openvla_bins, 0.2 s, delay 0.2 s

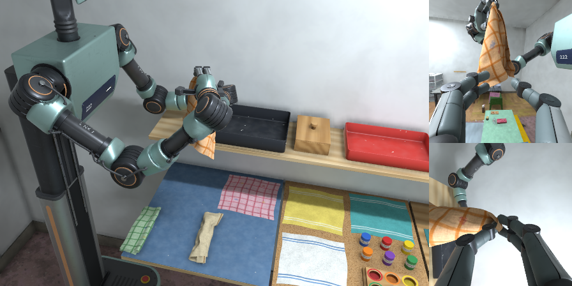R -42 -197 1117, -17 -53 83, 7 -85 -52, 0, tips 0 -7 146, 12 2 147, -12 1 147. L -28 -113 1340, -36 35 -87, -93 -22 30, 36, tips 0 27 146, 12 -26 147, -12 -27 147. Base. Camera 1975, 2 -82 -56

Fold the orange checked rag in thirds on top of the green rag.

128 128 128 128 128 128 1 128 128 128 128 128 128 128 128 128 115 132 125 120 114 120 68 128 128 128 128 128 128 128 128 128 128 128 128
